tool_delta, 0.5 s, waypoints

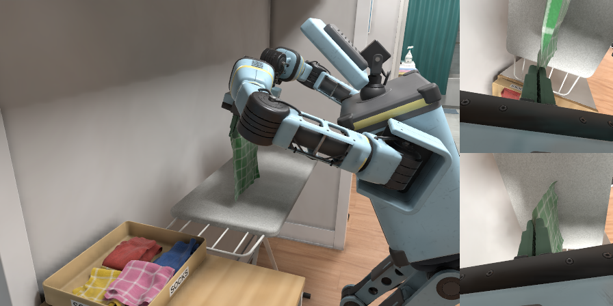R 96 315 1329, -25 96 10, 89 27 -37, 2. L 11 324 1130, -26 96 11, 88 28 -37, 2. Base. Camera 1466, 0 33 95, 100 1 0

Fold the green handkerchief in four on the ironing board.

R500439514505499500498 L500439515505500500499 B500500500
